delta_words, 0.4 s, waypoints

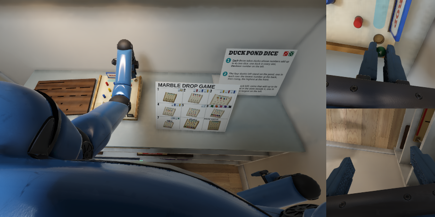R 479 749 -2, 0 100 0, -31 0 95, 94. L -195 657 640, 1 99 11, 4 -11 99, 16. Base. Camera 776, 0 87 50, 100 0 0

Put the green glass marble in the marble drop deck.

R right 0 L right 2 down 15 away 2 tipaway 0 close 16 B500500500
